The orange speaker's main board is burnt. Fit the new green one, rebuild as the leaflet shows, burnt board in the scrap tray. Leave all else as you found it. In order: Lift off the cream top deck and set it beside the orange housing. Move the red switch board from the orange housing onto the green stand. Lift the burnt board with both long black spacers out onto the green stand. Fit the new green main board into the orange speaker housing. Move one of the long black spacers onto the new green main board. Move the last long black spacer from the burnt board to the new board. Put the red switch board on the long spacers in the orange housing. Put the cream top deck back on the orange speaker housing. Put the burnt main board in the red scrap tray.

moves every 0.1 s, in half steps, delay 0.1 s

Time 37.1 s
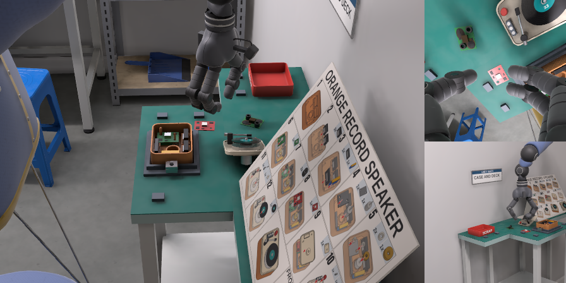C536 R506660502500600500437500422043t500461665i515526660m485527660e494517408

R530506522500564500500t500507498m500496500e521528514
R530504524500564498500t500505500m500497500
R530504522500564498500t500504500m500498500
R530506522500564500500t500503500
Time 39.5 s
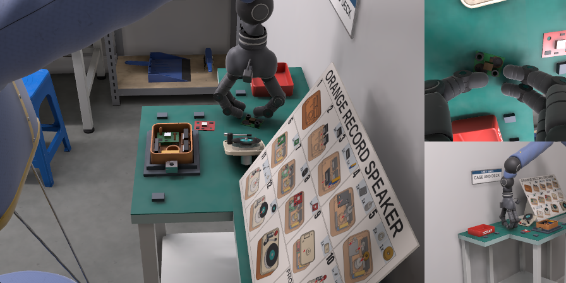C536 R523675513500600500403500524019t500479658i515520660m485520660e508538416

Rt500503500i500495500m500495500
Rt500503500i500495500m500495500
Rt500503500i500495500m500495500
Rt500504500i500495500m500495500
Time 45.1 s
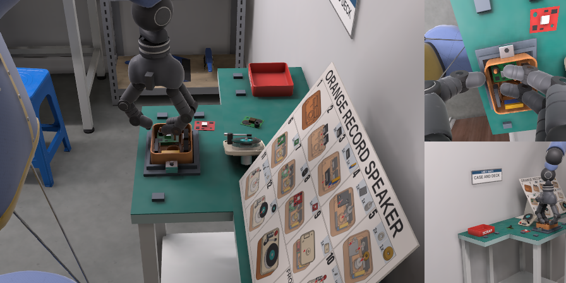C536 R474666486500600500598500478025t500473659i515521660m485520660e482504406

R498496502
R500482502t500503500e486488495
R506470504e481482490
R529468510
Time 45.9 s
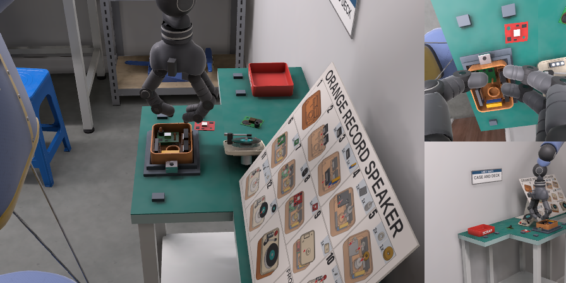C536 R488660490499600500598501478020t500478658i515521660m485520660e481503404

R602504532e524524528
R600508532500502498500e528530530
R600512532e530532532
R596512532500502498500e529532534
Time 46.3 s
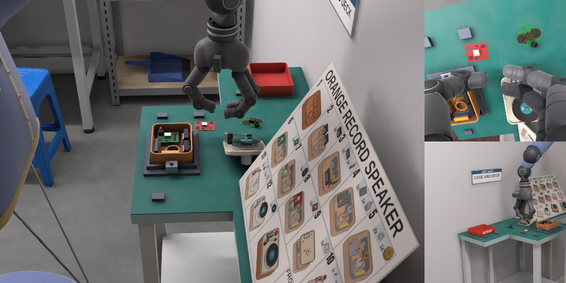C536 R509662496499600500597501477020t500478658i515521660m485520660e485507409

R586514527e527530534
R565514521
R541514513
R519506508
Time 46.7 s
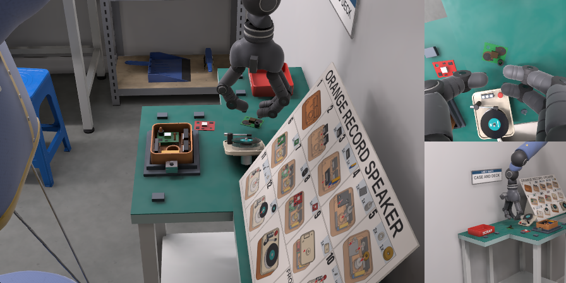C536 R526665501499600500597501476020t500478658i515521660m485520660e491513416

hold
hold
hold
R498518502
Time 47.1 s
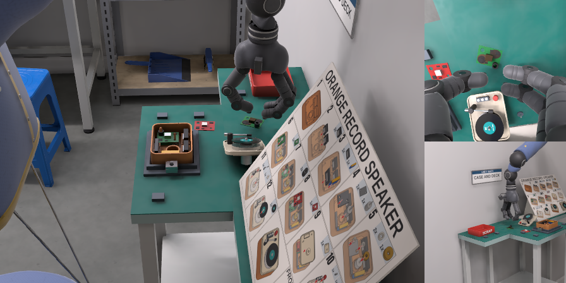C536 R527666502500600500597500476020t500478658i515521660m485520660e491514417

R498536502
R498544500
R500534500
R498520500
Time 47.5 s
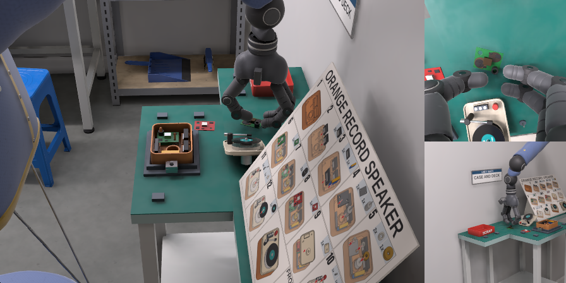C536 R528673501500600500597500476020t500478658i515521660m485520660e494518418

R496506502
hold
hold
Rt500504500i500496500m500496500
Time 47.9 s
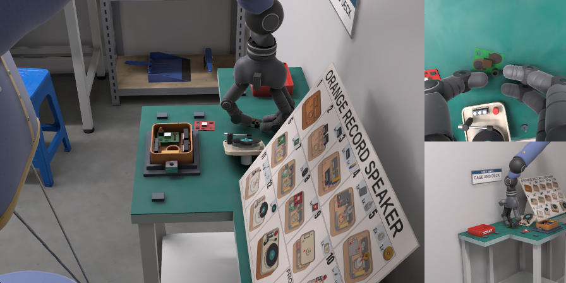C536 R527675501500600500597500476020t500478658i515521660m485520660e496519419

Ri500495500
Rt500504500m500495500
Rt500504500i500495500m500495500
Ri500495500m500495500
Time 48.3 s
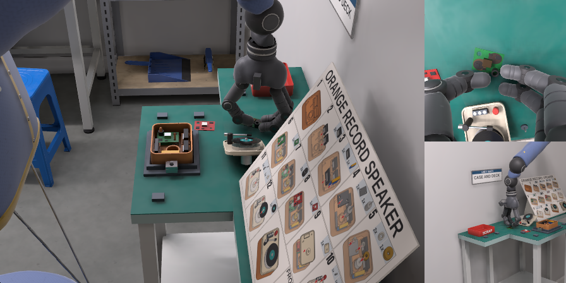C536 R527675501500600500597500476012t500482658i515516660m485516660e496519419

Rt500503500i500495500m500495500
Rt500504500i500495500m500495500
Rt500504500i500495500m500495500
Rt500500499i500499499m500500499
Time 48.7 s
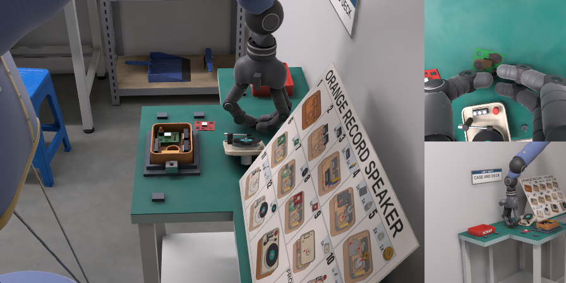C536 R527675501500600500597500476003t500485659i515512661m485510660e496519419

Rt500502497i500496497m500499498
Rt500505496i500494496m500498498
Rt500507496m500497498
R500496502i500493497m500496499
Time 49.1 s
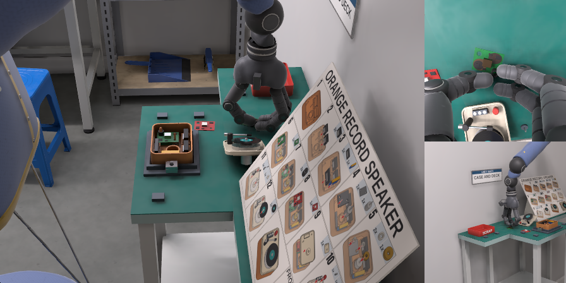C536 R527675501500600500597500476002t500485658i515512660m485508658e496519419

R498484502i500492496
R496470502
R486460497t500507497i500490495
R471458490
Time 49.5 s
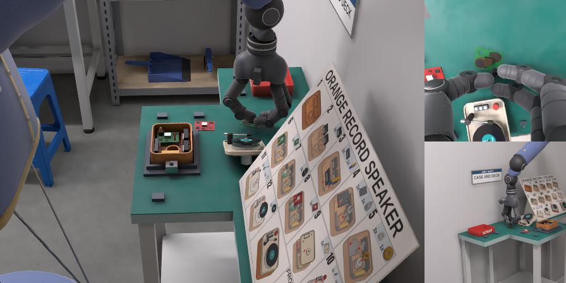C536 R527671501500600500597500476000t500486658i515512661m485505657e494518418

R446458478
R422460466e465460461
R407466459498498500500
R401470458
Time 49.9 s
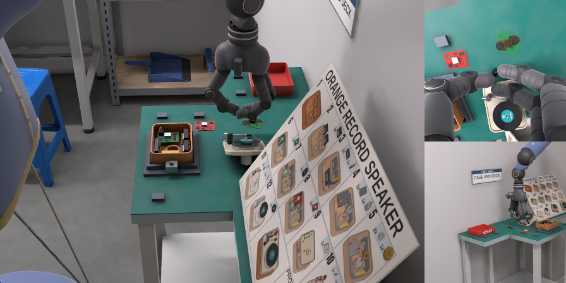C536 R515663496501600500597499476000t500487659i515513662m485505657e488510411

R399478458500498502500
R401484456500498502500e474478454
R403494458e477480464
R413498463e482486473
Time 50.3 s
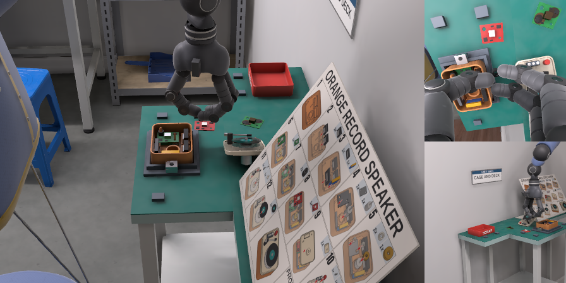C536 R495659487501600500598499478000t500487659i515513662m485504657e481503402

R434508475e495498484
R457514485500498502500t500506497i500489494m500499500
R479512492
hold
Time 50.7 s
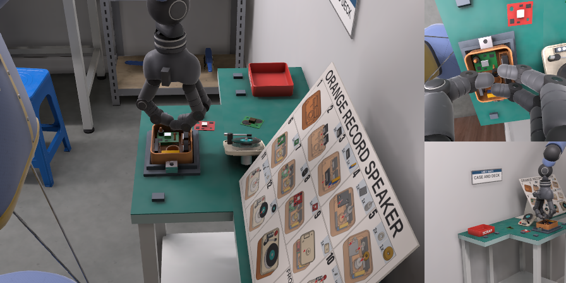C536 R482661481501600500598500479000t500487659i515512662m485504657e479501398

hold
hold
R498508504
R498518504
R498522504
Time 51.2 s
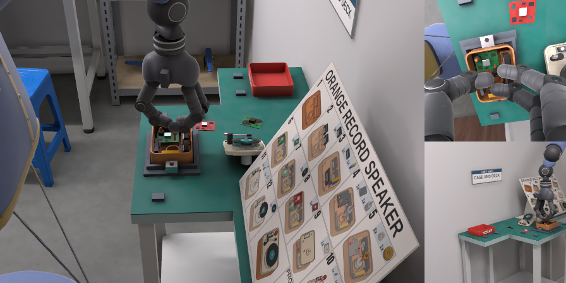C536 R482662481500600500598500479000t500487659i515512661m485504657e479502398

R498518502
R498510502
hold
R498498502
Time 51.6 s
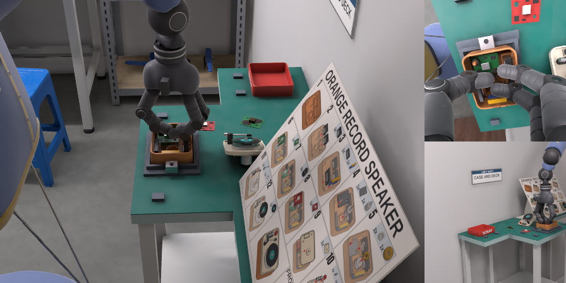C536 R482666481500600500598500479000t500487659i515512661m485504657e482505400

hold
Rt500504498i500491495
Rt500502499i500497498
Rt500499500i500501500m500501500
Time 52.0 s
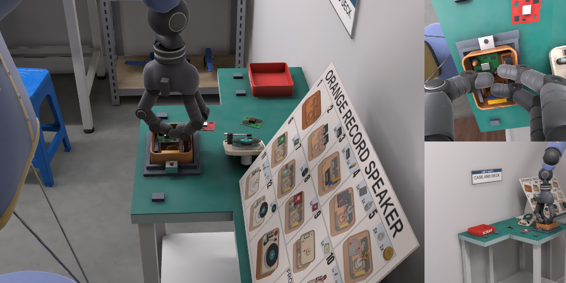C536 R482666481500600500598500479000t500486659i515512661m485504657e482505400

Rt500498500i500503500m500502500
Rt500496500i500504500m500504500
Rt500491499i500508499m500513501
Rt500493499i500507499m500514502
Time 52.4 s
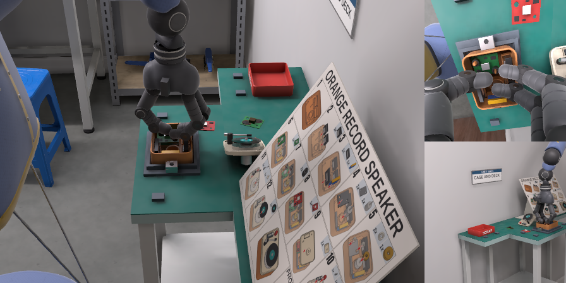C536 R482666481500600500598500479005t500483659i515515661m485507657e482505400

Rm500511502
Rm500506502
hold
R498496502
